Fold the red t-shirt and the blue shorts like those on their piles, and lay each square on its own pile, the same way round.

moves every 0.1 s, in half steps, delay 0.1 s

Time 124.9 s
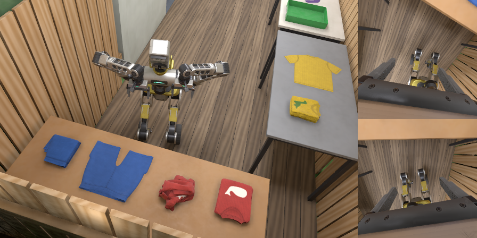C551 R462822551500600500400500507110e402781588 L531818553500600499400500506110e592784585

hold
B501500497
B503500491
B505500482
B508500472
B510500462
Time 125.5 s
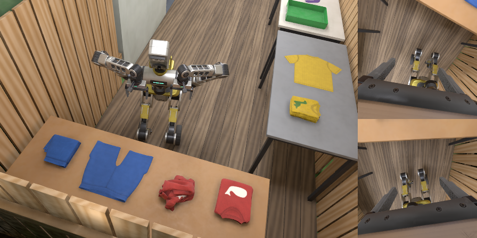C551 R459822551500600500401500510110e400781589 L528818550500600499401500510110e591784582

B513499454
R498500501 L497500499 B515499447
B517499440
B519499433
B520499428
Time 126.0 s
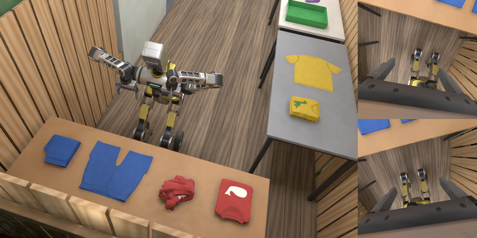C551 R443822552500600500404500529110e393781599 L510818538500600500404500529110e579784558

B521499424
B522498421
B523498419
B523498419
B523498419
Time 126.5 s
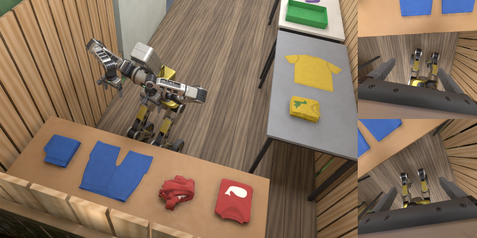C551 R420822558500600500417500556110e386781618 L480818525500600500417500556110e553784525

B523498419
R498500501 B522499421
B521499425
B520499430
B518499436
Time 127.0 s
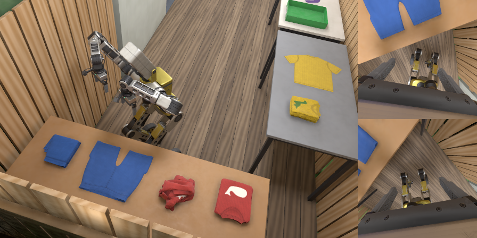C551 R400822571500600500437500578110e385781639 L448818522500600500437500577110e516784501

B516499442
R502500499 B514499449
B512499457
B510500466
L502500499 B507500474
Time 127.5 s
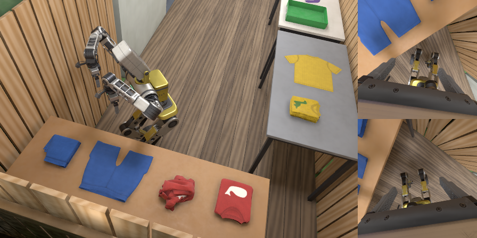C551 R388822583500600500453500588110e387781653 L426818526500600500453500588110e487784491

B505500483
R502500499 L502500499
B502500504
B504500515
B509500525
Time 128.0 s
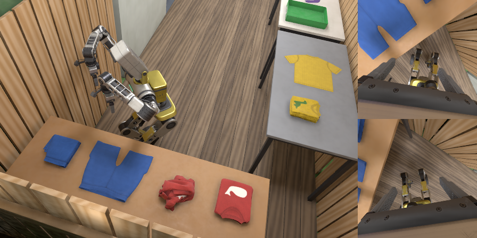C551 R386822584500600500456500590110e388781656 L422818526499600500456500590110e480784489

R499500498 B513500536
B517501546
L502500499 B519501554
B522501562
R499500498 B524502568
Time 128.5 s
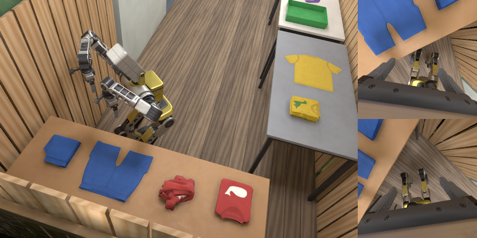C551 R382822567500600500442500581110e374781639 L427818515499600500442500581110e489784488

B526502573
B527502577
B528502580
L502500499 B528502580
L502500499 B528502578
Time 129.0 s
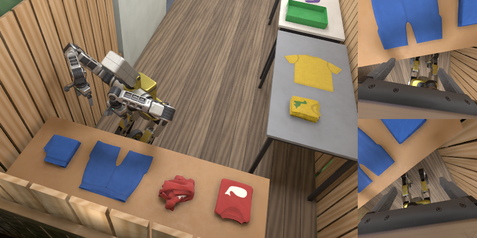C551 R382822534500600500421500562110e354781603 L440818498499600500421500562110e507784489

B527502575
B525502572
B523501566
R501500502 B521501559
B518501551
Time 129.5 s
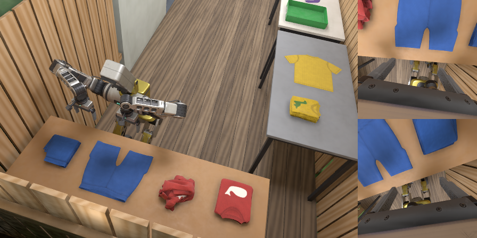C551 R392822503500600500407500537110e345781557 L458818485499600500407500537110e526784496

B514501542
B511500532
L498500501 B508500521
R498500501 B504500510
L498500501
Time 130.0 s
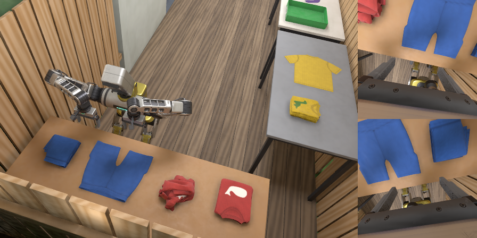C551 R397823493500600500404500527110e345781541 L465818481500600500404500526110e531784500

hold
hold
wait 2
B500500502
B500500513
B500500531
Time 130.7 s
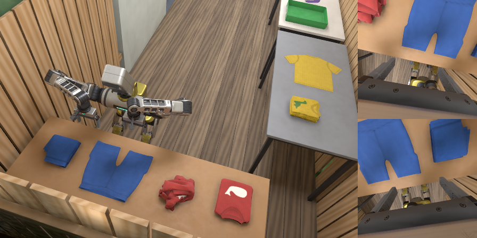C551 R397822493500600500404500526110e345781541 L465818481500600500404500526110e531784500

R502500499 B500500548
L503500501 B500500557
B500500559
B500500554
B500500542
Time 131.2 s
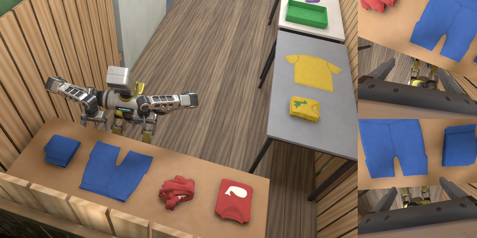C551 R410822486500600500400500510110e351781524 L479818486500600499400500510110e541784516

B500500523
hold
R498500501 L497500499
hold
hold
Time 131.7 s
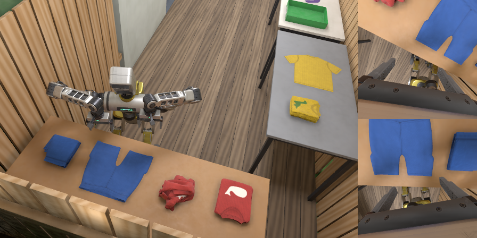C551 R417822484500600500400500502110e354781517 L485818489500600499400500501110e545784524

hold
R518512462494504501494 L502514492498504501494
R534522427489506502487 L502528483496506500487
R541530412488508503500e553500460 L503536477496508500500
R539530415487508501493e553502465 L502536480496508500493
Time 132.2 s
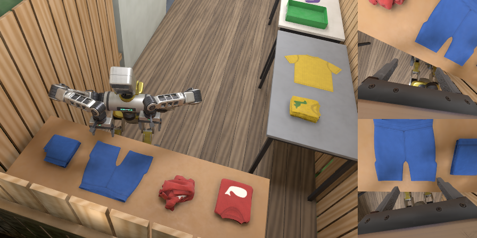C551 R421826474499600495400499505097e358782513 L485822487500600498400500505097e545785523

R539530420487506501500e552506466 L502536483494508501500
R538530421487506501493 L503536482494506501493
R535532424485508502500 L502538483496506500500
R535534429486508504494 L502538483496508500494
R536534433486508504500 L502538483494508501500e509512495
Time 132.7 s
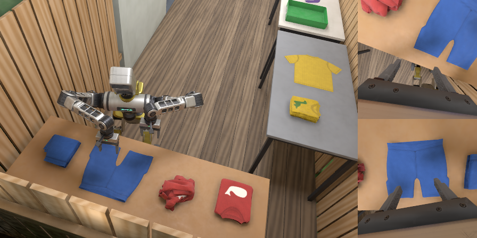C551 R431834453497599484401499512077e372784503 L485832482499600493401500512077e548789520

R534536434487508501493 L502540483494508501493e510510497
R532536440487508501500 L501540486496508500500
R532538443487508501493 L501540486497508502493
R532538447485506502500 L501540486494508501500
R529538451485506502494 L499542487494508501494
